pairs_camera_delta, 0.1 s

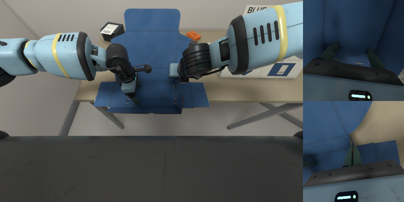R 124 -121 488, -1 -5 100, 100 0 1, 2. L -69 -38 504, 19 46 86, -1 88 -47, 89. Base. Head 0 62. Camera 443, 0 -47 -88

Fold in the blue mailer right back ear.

R: position x=+2 y=+4 z=+7 rotation rx=+0.3 ry=+0.5 rz=-0.1 grip=-2 | L: position x=-1 y=+3 z=+7 rotation rx=+0.0 ry=-0.2 rz=+0.1 grip=+1 | base forward=+0 left=+0 turn_left=+0.0 | head pan=-0.1 tilt=-0.1
